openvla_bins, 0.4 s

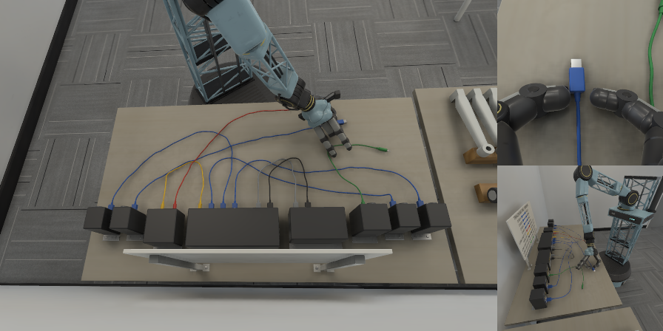R 336 -161 1087, 73 28 62, 5 88 -47, 19, tips 0 -22 157, 30 125 157, 0 21 160, -30 126 155. Base. Camera 976, -7 -38 -92

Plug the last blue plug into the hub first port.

128 128 128 128 128 128 13 128 133 128 128 128 128 128 123 128 128 128 128 128 128 128
